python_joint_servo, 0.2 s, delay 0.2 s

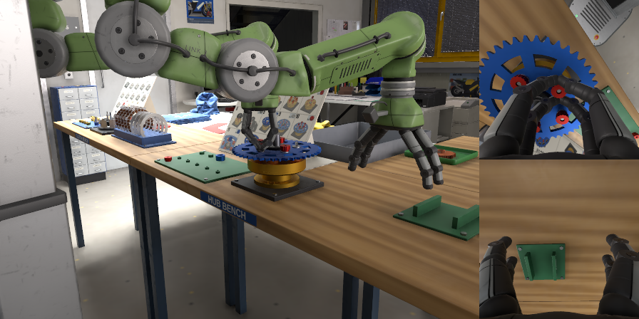R joints 28 -15 77 43 131 132 22, 459 -402 961, 0 0 -100, 16 99 0, 126, tips 19 -81 143, 18 80 143, -18 81 143, -18 -81 143. L joints -33 -6 86 19 42 -123 23, 466 -57 973, 0 0 -100, -61 79 0, 0, tips 19 3 145, 18 -6 146, -18 -3 145, -18 6 146. Torso joints 791. Base. Camera -272 -695 1183, 70 67 -25, 69 -72 -3
right.servo_j([0.493, -0.255, 1.344, 0.744, 2.289, 2.311, 0.392])
right.gripper.move(0.126)
right.move_thumb(0.019, -0.081, 0.143)
right.move_index(0.018, 0.080, 0.143)
right.move_middle(-0.018, 0.081, 0.143)
right.move_ring(-0.018, -0.081, 0.143)
left.servo_j([-0.583, -0.112, 1.496, 0.340, 0.740, -2.139, 0.408])
left.gripper.move(0.000)
left.move_thumb(0.019, 0.003, 0.145)
left.move_index(0.018, -0.006, 0.146)
left.move_middle(-0.018, -0.003, 0.145)
left.move_ring(-0.018, 0.006, 0.146)
torso.move(0.791)
base.move(0.000, 0.000, 0.000)

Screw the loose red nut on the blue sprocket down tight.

right.servo_j([0.494, -0.256, 1.345, 0.745, 2.290, 2.311, 0.392])
right.move_index(0.018, 0.081, 0.142)
right.move_ring(-0.018, -0.080, 0.143)
left.servo_j([-0.584, -0.099, 1.394, 0.480, 0.798, -2.230, -0.477])
left.gripper.move(0.001)
left.move_thumb(0.019, -0.032, 0.117)
left.move_index(0.018, 0.042, 0.101)
left.move_middle(-0.018, 0.044, 0.100)
left.move_ring(-0.018, -0.043, 0.100)
